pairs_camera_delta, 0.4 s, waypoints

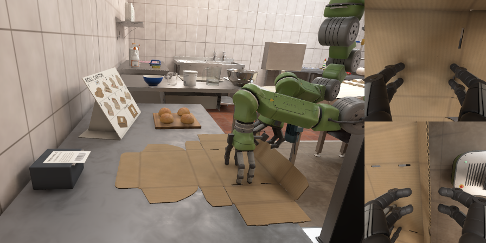R 314 96 926, -29 92 28, 95 23 22, 48, tips 18 -32 131, 18 32 131, -18 32 131, -18 -32 130. L 191 167 799, -5 94 33, 14 34 -93, 92, tips 19 58 146, 18 -50 146, -18 -56 146, -18 60 146. Base. Camera 404, 5 -94 -33

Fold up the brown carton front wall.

R: position x=-3 y=+2 z=+1 rotation rx=+0.0 ry=+0.0 rz=-0.1 grip=-1 thumb thumb_x=+0 thumb_y=-1 thumb_z=-1 index index_x=+0 index_y=+0 index_z=+0 middle middle_x=+0 middle_y=+0 middle_z=+0 ring ring_x=+0 ring_y=+0 ring_z=+0 | L: position x=+3 y=+14 z=+6 rotation rx=-0.5 ry=+0.2 rz=-0.1 grip=+4 thumb thumb_x=+0 thumb_y=-3 thumb_z=+1 index index_x=+0 index_y=-6 index_z=+1 middle middle_x=+0 middle_y=+3 middle_z=+1 ring ring_x=+0 ring_y=-6 ring_z=+1 | base forward=+0 left=+0 turn_left=+0.0
